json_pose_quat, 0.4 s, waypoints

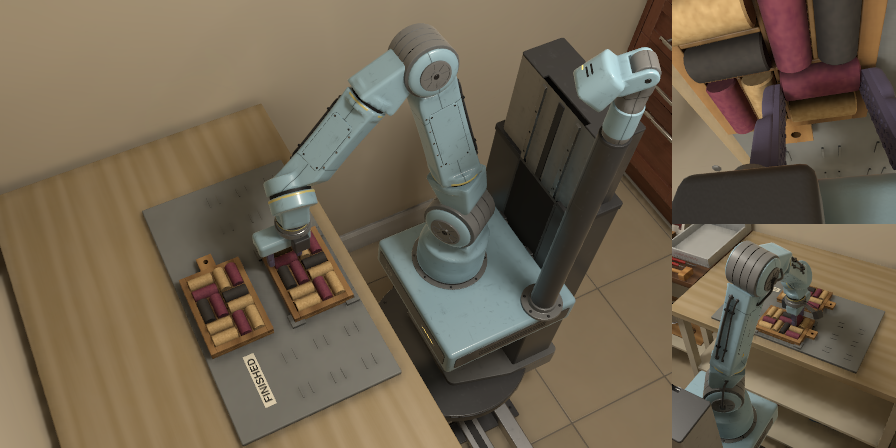R 401 -59 53, -1 0 -100, 100 0 -1, 47. Camera 703 745 1408, -25 -50 -83, -90 43 0
{"arm": {"position": [0.401, -0.059, 0.053], "rotation": [0.001, -0.706, -0.709, 0.004], "gripper": 0.047}}

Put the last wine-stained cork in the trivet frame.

{"arm": {"position": [0.401, -0.059, 0.052], "rotation": [-0.003, -0.705, -0.709, 0.003], "gripper": 0.057}}
